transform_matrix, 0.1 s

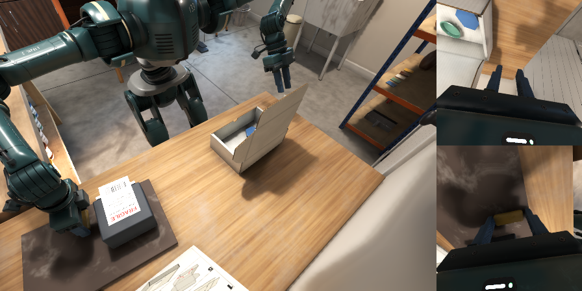R 392 -535 26, -1 -2 -100, -96 26 0, 66. L 467 203 157, 55 -2 -83, 4 100 0, 30. Base. Camera 761 -424 610, -43 45 -78, 67 74 5
right matrix: -0.262 -0.965 -0.008 0.392 -0.965 0.262 -0.016 -0.535 0.018 0.004 -1.000 0.026; gripper: 0.066
left matrix: -0.832 0.036 0.554 0.467 0.027 0.999 -0.024 0.203 -0.555 -0.005 -0.832 0.157; gripper: 0.030
base: 0.000 0.000 0.000

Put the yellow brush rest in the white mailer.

right gripper: 0.044
